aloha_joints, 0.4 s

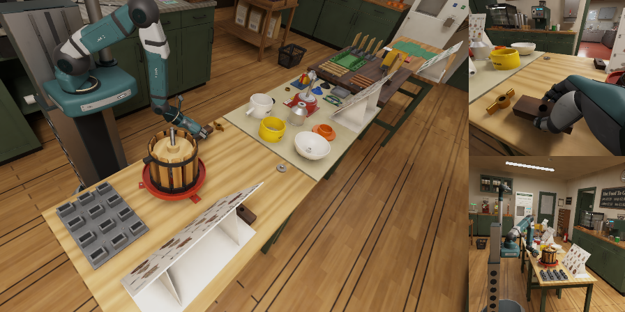R joints -40 49 133 -54 53, 404 339 819, 0 63 -78, 100 1 0, 34, tips 15 21 124, 22 70 125, 5 71 125. Torso joints 649. Base. Camera 1031 -295 1585, -38 59 -71, 75 65 13
[-0.703, 0.854, 2.330, -0.945, 0.931, 0.36, 0.015, 0.021, 0.124, 0.022, 0.070, 0.125, 0.005, 0.071, 0.125, 0.649, 0.000, 0.000, 0.000]

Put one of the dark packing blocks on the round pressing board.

[-0.702, 0.508, 2.438, -0.707, 0.929, 0.20, 0.018, 0.050, 0.116, 0.021, 0.052, 0.120, 0.005, 0.061, 0.122, 0.649, 0.000, 0.000, 0.000]
